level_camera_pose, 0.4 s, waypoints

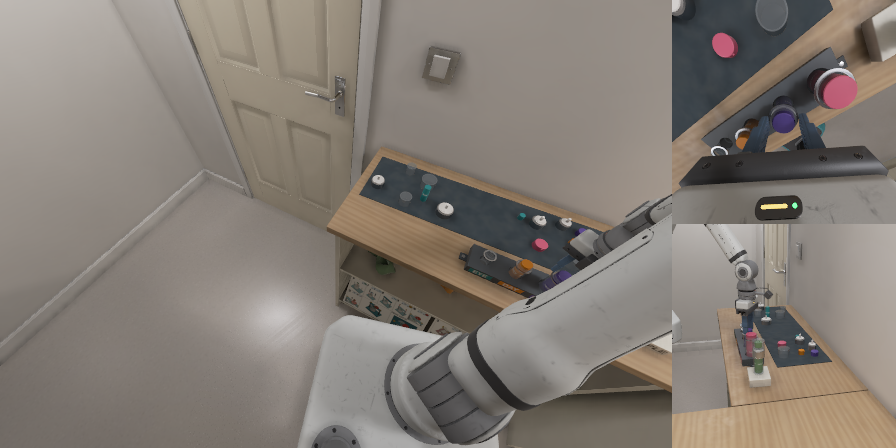R 559 607 263, 0 100 0, 52 0 -85, 42. Base. Camera 1569, 0 83 56, 100 0 0
R640652316500600500552500415042 B500500500

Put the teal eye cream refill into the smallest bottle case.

R640650316500600500552500415045
